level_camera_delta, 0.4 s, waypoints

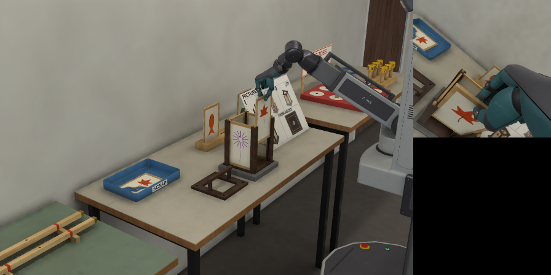R 229 701 2104, -1 100 -2, -82 0 57, 1, tips 14 39 122, 23 55 121, 5 55 123, -8 29 64, -17 32 56. Base. Camera 1820, 0 38 92, 100 0 0

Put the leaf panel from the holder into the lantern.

R500563500500501500499t500513494i499494498m500494497r500500499l501500500 B500500500
